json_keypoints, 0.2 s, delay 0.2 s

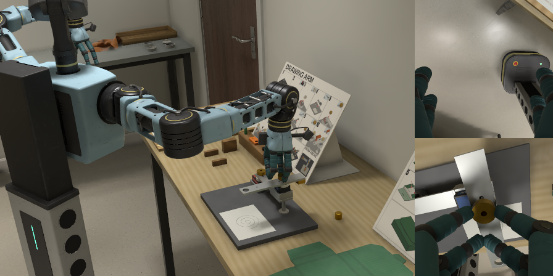R 264 -554 135, -7 6 -100, -68 -74 0, 19, tips 18 -18 130, 19 18 131, -19 6 127, -19 -6 127. L 406 427 290, 0 0 -100, 0 -100 0, 112, tips 19 66 131, 19 -66 131, -19 -66 131, -19 66 131. Base. Camera -816 -1293 830, 68 61 -40, 64 -76 -8
{"right": {"points": [271.6, -560.9, 255.0, 277.1, -539.3, 135.4, 250.4, -568.2, 135.5], "thumb": [18.1, -17.6, 130.5], "index": [18.6, 17.9, 131.1], "middle": [-18.6, 6.2, 126.8], "ring": [-18.6, -6.3, 126.9]}, "left": {"points": [406.1, 426.8, 409.7, 406.0, 360.8, 289.8, 405.8, 492.5, 289.6], "thumb": [18.6, 66.1, 131.0], "index": [18.6, -66.1, 131.0], "middle": [-18.6, -66.1, 131.0], "ring": [-18.6, 66.2, 131.0]}, "base": [0.0, 0.0, 0.000]}

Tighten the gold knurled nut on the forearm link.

{"right": {"points": [274.9, -558.4, 255.3, 285.6, -545.5, 135.9, 261.6, -550.2, 135.7], "thumb": [18.1, -9.6, 128.5], "index": [17.6, 3.9, 126.0], "middle": [-18.6, 3.2, 125.9], "ring": [-18.6, -3.3, 125.9]}, "left": {"points": [406.0, 427.0, 409.8, 405.9, 360.8, 290.0, 405.7, 492.5, 289.6]}, "base": [-0.1, -0.1, 0.000]}
